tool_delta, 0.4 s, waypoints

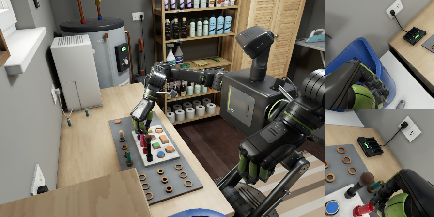R -92 537 755, -1 100 0, -65 0 -76, 0, tips 15 44 123, 24 49 125, 6 51 124, -10 41 58, -22 41 52. L 183 369 345, 0 100 -1, 97 0 23, 0, tips 15 -41 123, 24 -49 125, 6 -50 125, -10 -41 61, -22 -40 55. Camera 674, -2 49 87, 100 3 0

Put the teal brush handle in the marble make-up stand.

R499508491500500501500t501499499i500504500m500504500r500500502l500501500 L500499500500500500500t501498499i499501499m500501499r500500500l500499500
